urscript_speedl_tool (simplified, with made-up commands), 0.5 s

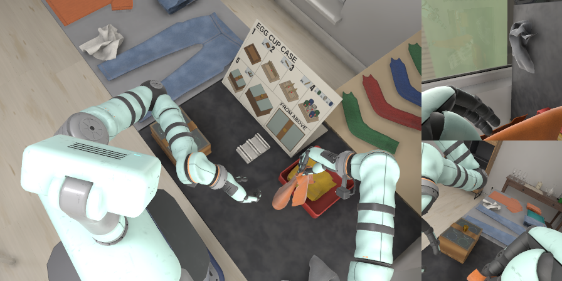R 232 871 331, -36 92 -12, -54 -10 84, 0, tips 9 35 105, 17 40 105, 3 43 107. L 108 980 326, 60 67 44, -59 0 81, 36, tips 13 -15 105, 18 -64 105, 4 -64 105. Base. Camera 1228, 0 90 43, 100 0 0

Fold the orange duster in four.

right: speedl(in_tool([0.000, 0.000, 0.000, 0.00, 0.00, 0.00]), a=5)
right: rq_move(254)
right: set_thumb([0.000, 0.000, 0.000])
right: set_index([0.000, 0.000, 0.000])
right: set_middle([0.000, 0.000, 0.000])
left: speedl(in_tool([-0.001, -0.087, 0.022, 0.04, -0.03, 0.05]), a=5)
left: rq_move(136)
left: set_thumb([0.000, 0.003, 0.000])
left: set_index([0.000, 0.000, 0.000])
left: set_middle([0.000, -0.002, 0.000])
set_base([0.000, 0.000, 0.000])
